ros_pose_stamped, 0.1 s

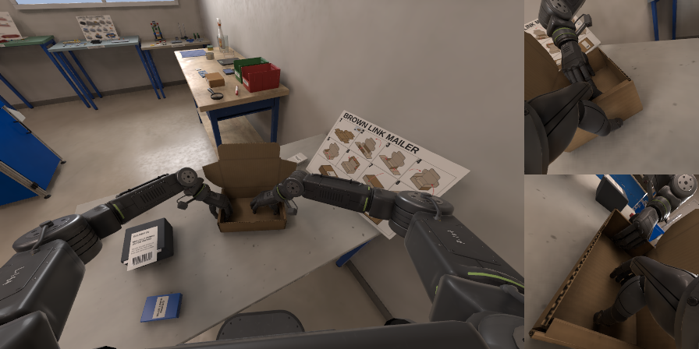R 477 -41 14, 1 1 -100, 19 98 1, 66, tips 11 0 104, 17 78 106, 2 79 105, -11 79 103, -23 79 90. L 461 118 18, -26 -5 -96, 2 100 -5, 6, tips 15 -30 104, 17 -48 104, 4 -50 104, -11 -49 102, -24 -48 92. Base. Camera 125 -6 610, 68 -5 -73, -7 -100 0
right_pose: {position: {x: 0.4768, y: -0.0413, z: 0.0140}, orientation: {x: 0.097, y: 0.995, z: 0.005, w: 0.004}}
right_gripper: {position: 0.0656}
right_thumb: {thumb_x: 0.0114, thumb_y: 0.0003, thumb_z: 0.1039}
right_index: {index_x: 0.0168, index_y: 0.0780, index_z: 0.1057}
right_middle: {middle_x: 0.0023, middle_y: 0.0789, middle_z: 0.1046}
right_ring: {ring_x: -0.0105, ring_y: 0.0788, ring_z: 0.1025}
right_little: {little_x: -0.0229, little_y: 0.0788, little_z: 0.0903}
left_pose: {position: {x: 0.4607, y: 0.1178, z: 0.0177}, orientation: {x: -0.013, y: -0.991, z: 0.025, w: 0.131}}
left_gripper: {position: 0.0063}
left_thumb: {thumb_x: 0.0154, thumb_y: -0.0300, thumb_z: 0.1040}
left_index: {index_x: 0.0174, index_y: -0.0478, index_z: 0.1039}
left_middle: {middle_x: 0.0036, middle_y: -0.0499, middle_z: 0.1041}
left_ring: {ring_x: -0.0106, ring_y: -0.0488, ring_z: 0.1016}
left_little: {little_x: -0.0239, little_y: -0.0484, little_z: 0.0919}
base: {forward: 0.0000, left: 0.0000, turn_left: 0.000}

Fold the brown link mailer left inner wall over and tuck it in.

right_pose: {position: {x: 0.4770, y: -0.0427, z: 0.0037}, orientation: {x: 0.096, y: 0.995, z: -0.003, w: -0.001}}
right_gripper: {position: 0.0640}
right_thumb: {thumb_x: 0.0124, thumb_y: 0.0014, thumb_z: 0.1042}
right_index: {index_x: 0.0175, index_y: 0.0783, index_z: 0.1059}
right_middle: {middle_x: 0.0030, middle_y: 0.0780, middle_z: 0.1053}
right_ring: {ring_x: -0.0105, ring_y: 0.0790, ring_z: 0.1025}
right_little: {little_x: -0.0231, little_y: 0.0800, little_z: 0.0897}
left_pose: {position: {x: 0.4565, y: 0.1183, z: 0.0151}, orientation: {x: -0.007, y: -0.987, z: 0.020, w: 0.157}}
left_gripper: {position: 0.0005}
left_thumb: {thumb_x: 0.0148, thumb_y: -0.0360, thumb_z: 0.1025}
left_index: {index_x: 0.0174, index_y: -0.0468, index_z: 0.1039}
left_middle: {middle_x: 0.0036, middle_y: -0.0494, middle_z: 0.1040}
left_ring: {ring_x: -0.0105, ring_y: -0.0482, ring_z: 0.1011}
left_little: {little_x: -0.0229, little_y: -0.0484, little_z: 0.0919}
